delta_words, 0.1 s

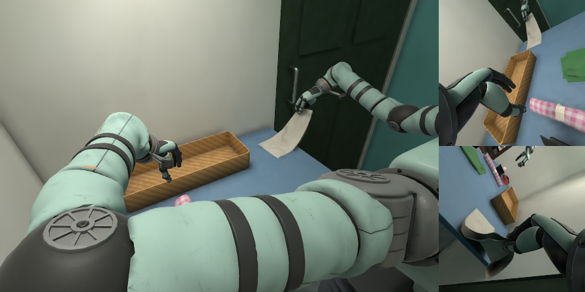R 305 451 892, -35 92 18, -88 -26 -40, 0, tips 12 32 105, 18 40 105, 3 39 106. L -148 369 450, 2 100 8, -26 9 -96, 40, tips 13 -13 104, 18 -66 105, 3 -65 105. Base. Camera 1370, -5 56 83, 100 8 0

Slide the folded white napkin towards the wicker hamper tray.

R right 2t503524490i498486493m501492495 L right 0 open 1t500500500i500500500m500500500 B500500500
